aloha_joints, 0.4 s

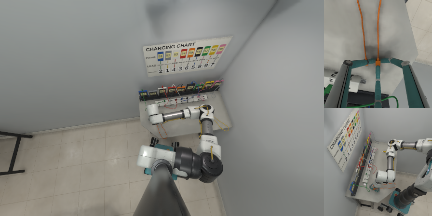R joints 63 9 -99 122 50 -91 17, 346 159 13, 14 11 -98, -11 99 9, 15, tips 0 -14 199, 12 8 199, -13 7 198. Torso joints 428. Base. Camera 37 7 1077, 35 7 -93, 20 -98 0
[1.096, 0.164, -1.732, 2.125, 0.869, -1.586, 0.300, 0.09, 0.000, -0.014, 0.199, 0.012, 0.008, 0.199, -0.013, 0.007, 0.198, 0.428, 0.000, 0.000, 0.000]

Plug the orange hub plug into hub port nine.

[1.105, 0.164, -1.719, 2.136, 0.889, -1.599, 0.302, 0.00, 0.000, -0.006, 0.196, 0.001, 0.000, 0.195, -0.005, 0.002, 0.196, 0.428, 0.000, 0.000, 0.000]
